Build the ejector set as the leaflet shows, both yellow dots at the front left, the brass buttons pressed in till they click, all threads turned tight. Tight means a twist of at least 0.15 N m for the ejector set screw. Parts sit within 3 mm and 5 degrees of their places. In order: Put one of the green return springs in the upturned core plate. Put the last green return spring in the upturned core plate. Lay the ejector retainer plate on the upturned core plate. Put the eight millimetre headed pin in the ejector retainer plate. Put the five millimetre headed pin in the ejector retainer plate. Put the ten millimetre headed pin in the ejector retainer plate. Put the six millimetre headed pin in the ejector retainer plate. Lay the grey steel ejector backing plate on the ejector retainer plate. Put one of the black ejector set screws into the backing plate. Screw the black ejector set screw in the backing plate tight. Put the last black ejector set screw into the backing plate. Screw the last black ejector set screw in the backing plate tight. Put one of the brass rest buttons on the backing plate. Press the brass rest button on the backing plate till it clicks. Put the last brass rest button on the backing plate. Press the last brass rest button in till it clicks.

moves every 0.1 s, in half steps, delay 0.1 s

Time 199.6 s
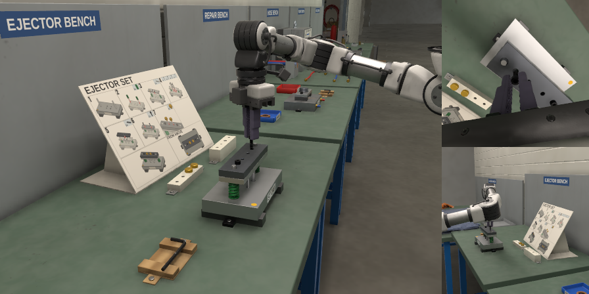C519 R518577473500600500557500418012e571536544

R502512499
R502512499
R500510500
R500510500
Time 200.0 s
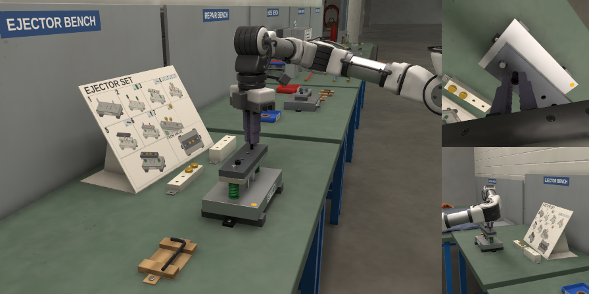C519 R518579472500600500557500418012e571537544

R500512500
R500512500
R500512500
R500512500
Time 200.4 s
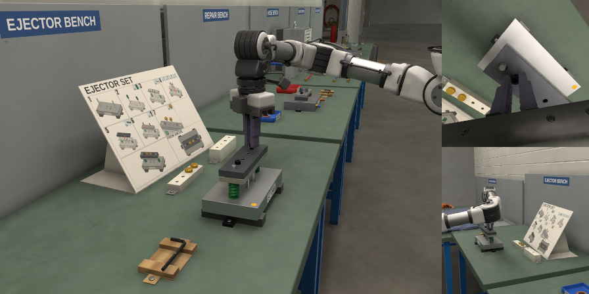C519 R518581473500600500557500418012e571538544

R500500500
hold
hold
hold
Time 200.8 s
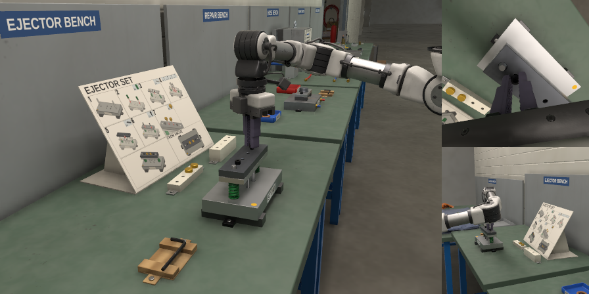C519 R518581473500600500557500418012e571538544

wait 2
R500500500500522500500
R500500500500548500500
R500502500500578500500
R500502500502604499500
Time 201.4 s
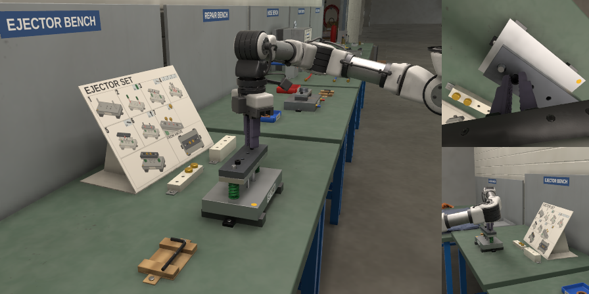C519 R518581473500600500547500412012e572538545

R500502500502616499500
R500502500502620499500
R500502500500620500500
R500502500500620500500
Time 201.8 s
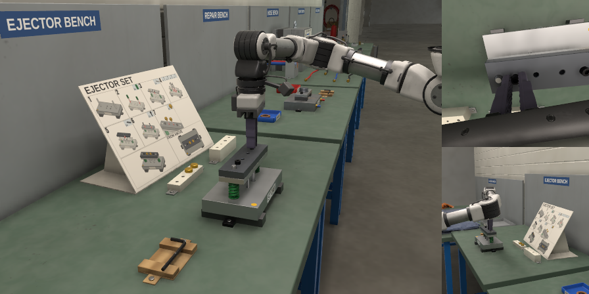C519 R518582473500600500475500403012e573533544

R500502500502618499500
R500502500502618499500
R500502500502620499500
R500502500502620499500
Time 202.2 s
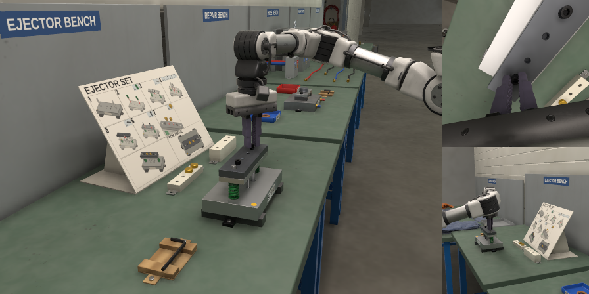C519 R518582473500600499406500467011e574528544

R500502500502620499500
R500502500502620499500e499498498
R500502500502620499500e497506499
R502502499502620499500e498500497
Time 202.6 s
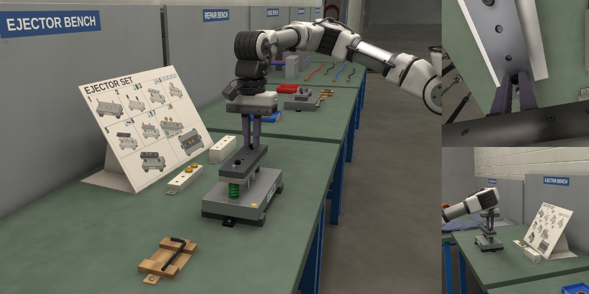C519 R518582473500600500414500552011e575524543

R502502499502620499500e497506499
R502502499502618499500
R502502499502618499500e499498498
R502502499502620499500e497504499
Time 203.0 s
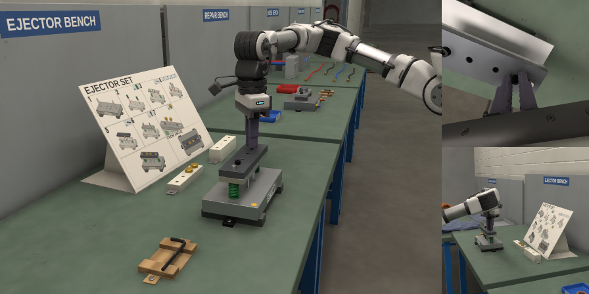C519 R518582473500600500484500599011e575524543

R502502499502620499500
R502502499502618499500e497506499
R502502499502618499500e497508499
R501502497502620499500e499500498
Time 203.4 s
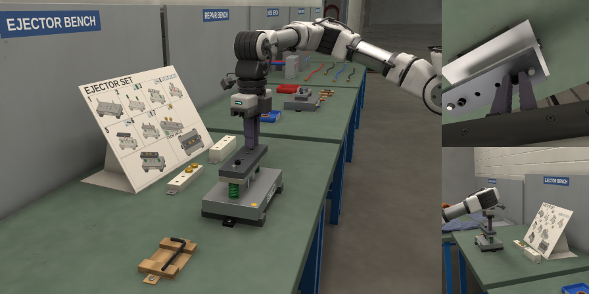C519 R518582473500600500566500576011e575524543

R501502497502620499500e497504499
R501502497502616499500
R501502497499592498500
R501502497499564498500
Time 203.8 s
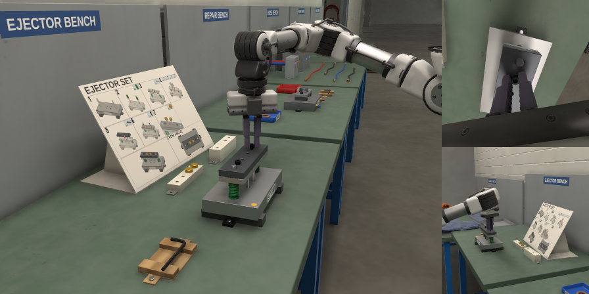C519 R518582473500600500600500509011e575523543

R499502498500534500500
R501502497500512500500
hold
hold
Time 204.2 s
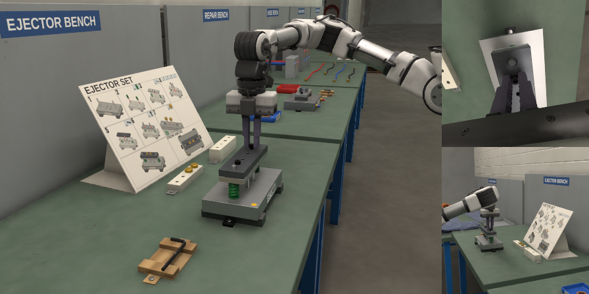C519 R518582473500600500595500469011e576521542

R500500500500500500500
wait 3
R500500500500498500510
R500500500500500500505
R500500500500500500500
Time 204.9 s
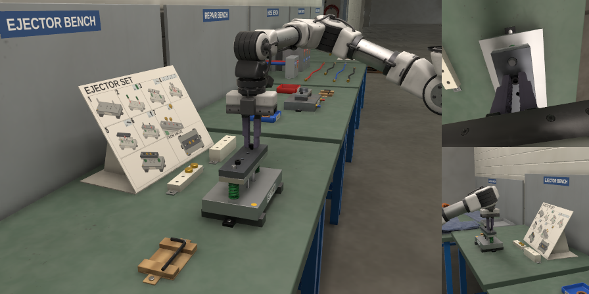C519 R518582473500600500595500469014e576521542

hold
hold
hold
R500500500500492500500
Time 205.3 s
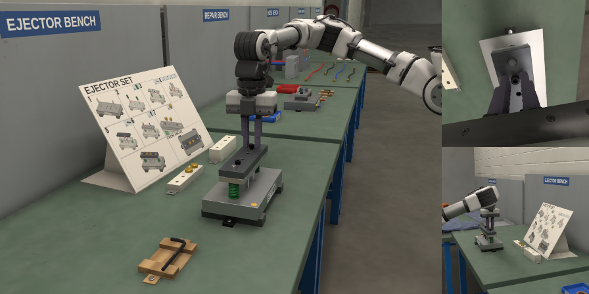C519 R518582473500600500595500469016e576521542

R499496498500470500500
R499494498500442500500
R500496500498410501500
R500498500497390499500
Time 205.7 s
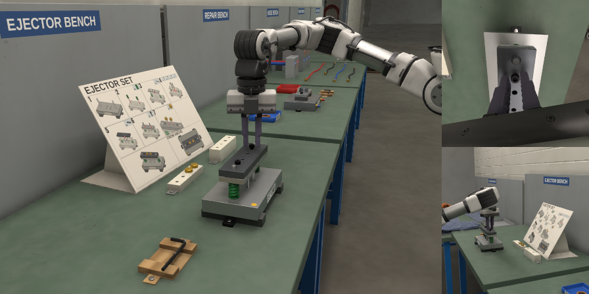C519 R518581472500600500600500498016e575522543

R500500500499380498500
R500500500500378500500
R500500500498378501500
R500500500498378501500
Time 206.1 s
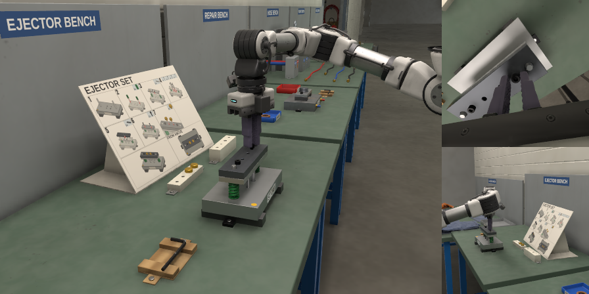C519 R518581472500600500566500575016e574528544

R501500502498378501500
R500500500498378501500
R498500501500378500500
R500500500500378500500e492526498
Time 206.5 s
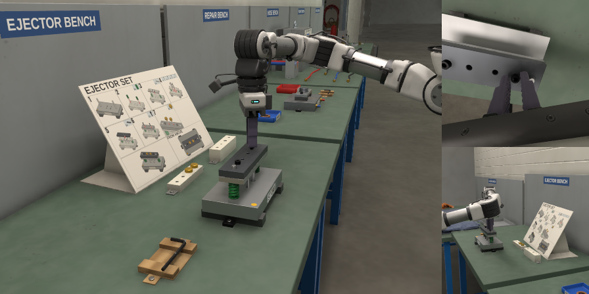C519 R518581472500600500483500598016e573533544

R500502500498378501500
R500502500498376501500
R500500500500376500500e502490499
R502500499500378500500
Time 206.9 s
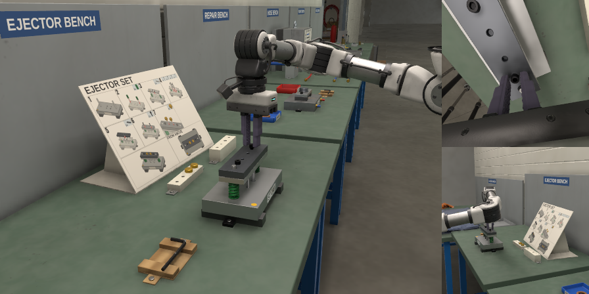C519 R518581473500600500418500557016e571538544

R500498500500378500500
R500500500497378499500e498510501
R500500500497378499500e503488501
R500500500500378500500
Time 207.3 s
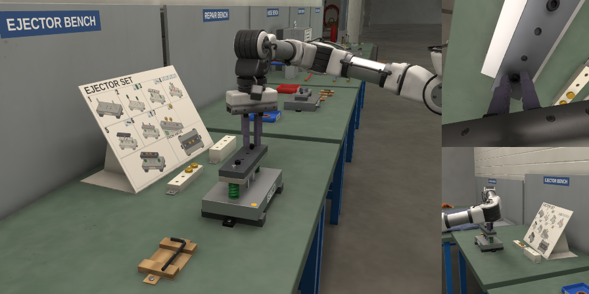C519 R518581472500600500408500462016e571538544

R500500500500378500500
R500502500497378499500e496510498
R498500501498378501500e503490501
R500500500498378501500
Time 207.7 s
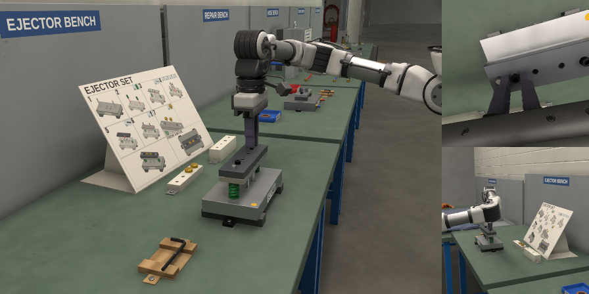C519 R518581472500600500461500408016e571538544

R500500500500378500500
R500502500500388500500
R500504500500412500500
R500504500500442500500
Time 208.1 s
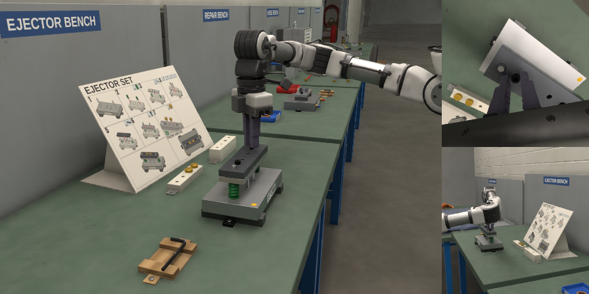C519 R518581472500600500552500415016e571539544

R500502500500472500500
hold
hold
R500500500500502500483
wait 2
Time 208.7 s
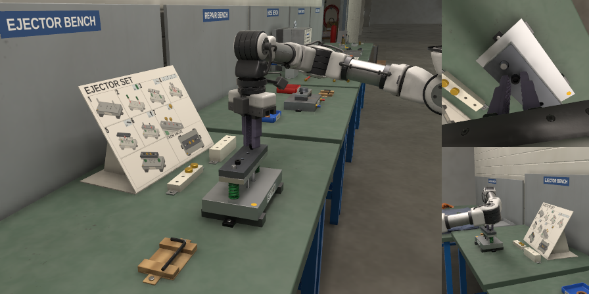C519 R518582472500600500567500426016e571540544

hold
hold
hold
hold
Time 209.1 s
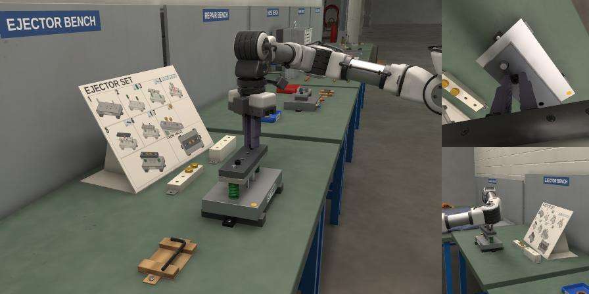C519 R518582472500600500567500425012e571540544

R500500500500518500500
R500500500500542500500
R500500500500574500500
R500500500500602500500
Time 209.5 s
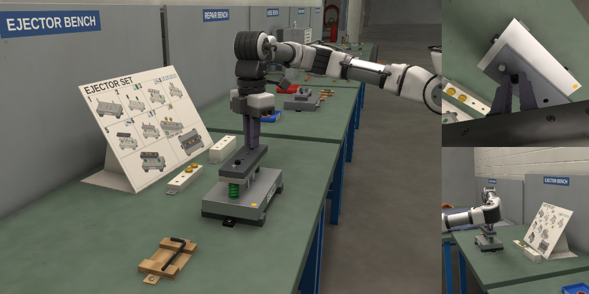C519 R518582472500600500550500413012e571540544

R500500500502616499500
R500500500502622499500
R500500500502622499500
R500500500502622499500
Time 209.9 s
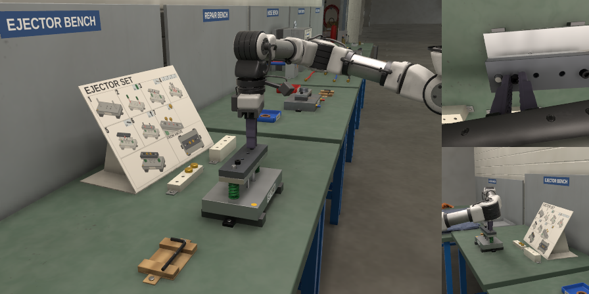C519 R518582473500600500479500402012e572536544

R500500500503622501500
R500500500503622501500
R500500500500622500500
R499500498500624500500
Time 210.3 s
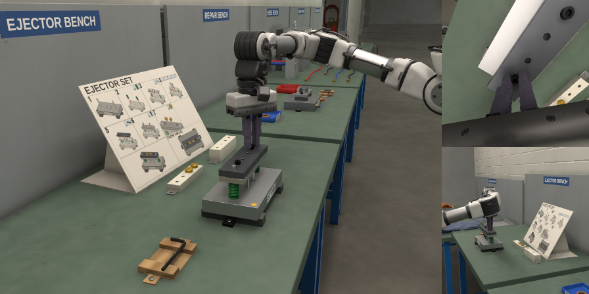C519 R518582473500600500411500455012e573530544

R501500497502624499500
R501500497502622499500
R499500498500622500500e503490498
R499500498501622502500e502496499
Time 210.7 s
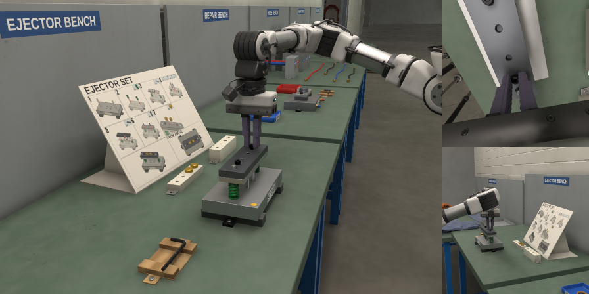C519 R518582473500600500409500542012e575524543

R499500498503622501500
R499500498502622499500e501500502
R499500498500622500500e498506501
R499500498500622500500e497512502
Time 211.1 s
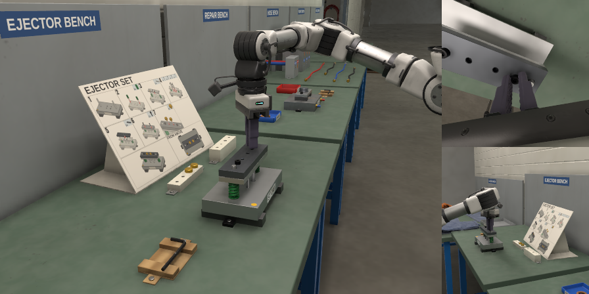C519 R518582473500600500487500599012e575523543

R499500498503622501500e498506501
R499500498503622501500
R499500498502622499500e500498500
R499500498500622500500e498504501
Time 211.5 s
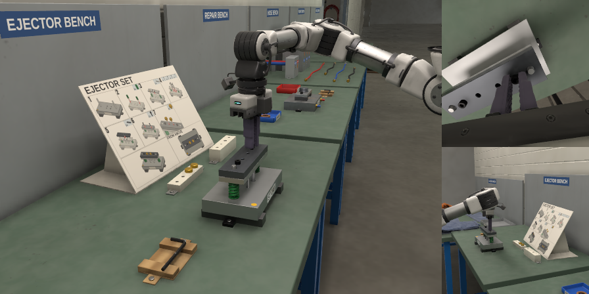C519 R518582473500600500569500573012e575523543

R499500498500622500500
R499500498502620499500
R499500498502600499500
R499500498500574500500
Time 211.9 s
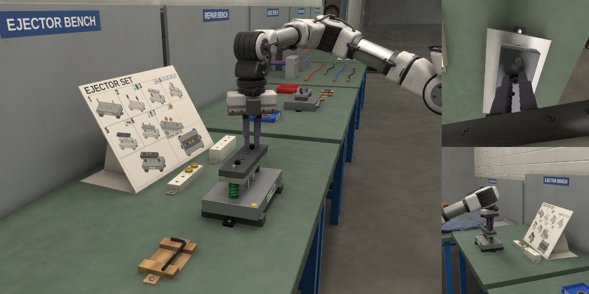C519 R518582473500600500600500504012e576521542

R500500500500542500500
hold
hold
R501500497500500500510
